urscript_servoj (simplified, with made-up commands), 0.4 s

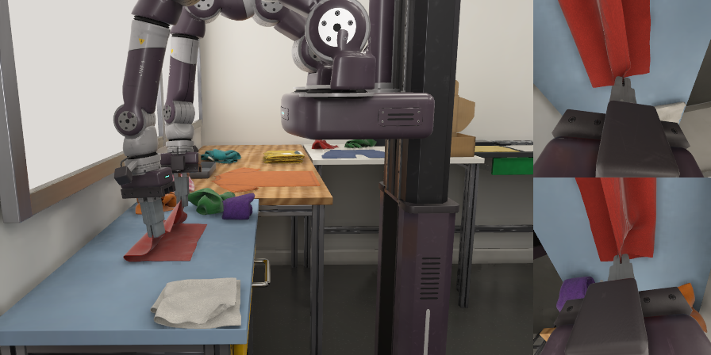R joints -8 47 30 96 -124 -13 43, 400 -97 863, -3 19 -98, 100 0 -3, 2. L joints -9 48 31 87 3 21 -104, 412 126 862, -12 0 -99, -93 34 12, 2. Torso joints 811. Base. Camera 183 993 1136, 0 -98 -19, -100 0 -1
right: servoj([-0.1430, 0.8130, 0.5194, 1.6776, -2.1603, -0.2327, 0.7481])
right: rq_move(250)
left: servoj([-0.1637, 0.8373, 0.5361, 1.5143, 0.0555, 0.3738, -1.8102])
left: rq_move(249)
set_torso([0.811])
set_base([0.000, 0.000, 0.0000])

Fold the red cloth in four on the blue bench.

right: servoj([-0.1472, 0.8323, 0.5598, 1.6513, -2.1228, -0.2294, 0.7145])
right: rq_move(247)
left: servoj([-0.1661, 0.8639, 0.5511, 1.5090, 0.0693, 0.3605, -1.8460])
left: rq_move(247)
set_base([0.000, 0.000, -0.0002])
